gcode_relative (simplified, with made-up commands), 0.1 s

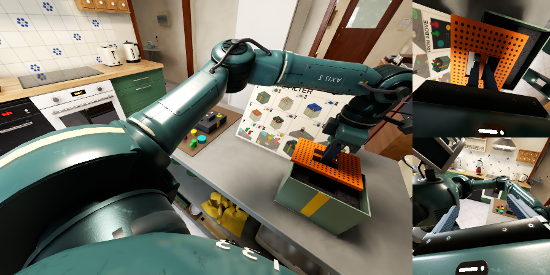R 332 -126 423, -36 93 -7, 86 36 36, 110. L 530 33 158, 0 0 -100, -98 -18 0, 11. Base. Head 48 39. Camera 87 63 455, 52 58 -63, 74 -67 0

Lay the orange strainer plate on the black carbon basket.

T2 G91 G1 X-9.8 Y-5.5 Z-0.5 A0.0 B0.0 C0.0 S0.0
